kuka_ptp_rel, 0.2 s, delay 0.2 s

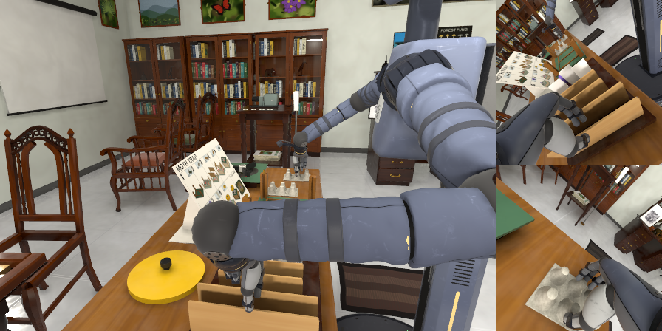R joints 48 68 -83 84 -144 68 -63, 464 -554 10, 0 0 -100, 21 -98 0, 61, tips 15 7 124, 21 81 126, 4 85 126, -12 78 122, -28 90 109. L joints -32 66 26 93 107 -83 -92, 325 485 120, 0 0 -100, -18 98 0, 19, tips 15 -30 124, 24 -64 126, 6 -64 125, -10 -40 66, -21 -39 60. Torso joints 739. Base. Camera 167 881 501, 35 -89 -30, -93 -36 -2

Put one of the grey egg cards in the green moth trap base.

R: PTP_REL {A1 0.46, A2 0.54, A3 0.26, A4 0.90, A5 0.31, A6 0.73, A7 -0.37}
R: GRIP(45.2)
L: GRIP(19.3)
